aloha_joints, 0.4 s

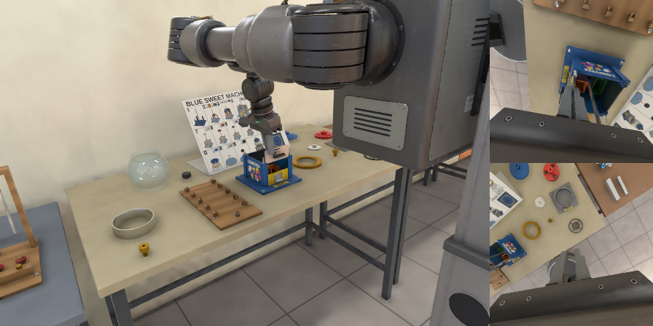R joints 149 55 -127 128 -82 20 -6, 425 -402 384, 19 -8 -98, -34 -94 1, 14. L joints 93 10 -106 91 -65 4 81, 522 33 136, 0 -16 -99, 100 0 0, 3. Torso joints 742. Base. Camera -278 620 497, 79 -48 -37, -54 -84 -7
[1.619, 0.169, -1.847, 1.581, -1.141, 0.070, 1.417, 0.03, 2.599, 0.961, -2.222, 2.233, -1.431, 0.357, -0.101, 0.13, 0.742, 0.000, 0.000, 0.000]

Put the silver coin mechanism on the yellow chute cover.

[1.619, 0.154, -1.851, 1.567, -1.151, 0.072, 1.419, 0.00, 2.599, 0.962, -2.222, 2.234, -1.431, 0.357, -0.101, 0.13, 0.741, 0.000, 0.000, 0.000]
